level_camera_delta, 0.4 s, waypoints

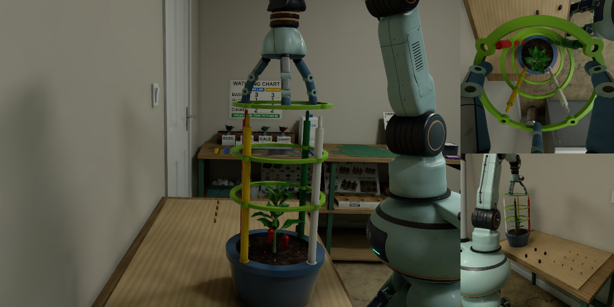R 108 45 833, 0 100 0, 85 0 -52, 142, tips 0 -84 144, 76 44 143, -76 44 144. Base. Camera 1257, 0 19 98, 100 -2 0

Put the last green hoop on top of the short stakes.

R497511501501499501500t500498499i511504494m490502495 B500500500
